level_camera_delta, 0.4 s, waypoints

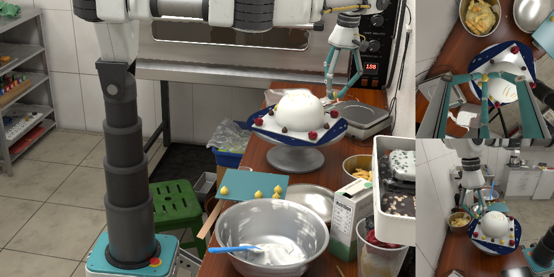R 358 602 1445, -7 100 1, -99 -8 11, 17, tips 0 -15 199, 13 8 199, -13 7 200. Base. Camera 1628, 0 46 89, 100 1 0

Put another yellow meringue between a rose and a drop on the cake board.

R500574505500500499485t500502500i496497498m503498499 B500500500
